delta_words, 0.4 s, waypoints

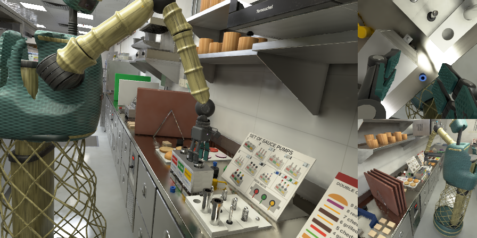R 128 359 1001, 0 100 1, -67 1 -74, 62. Base. Camera 544, 2 19 98, 99 -11 0

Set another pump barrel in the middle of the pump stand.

R right 26 down 23 near 143 tipnear 1 cw 22 open 1 B500500500
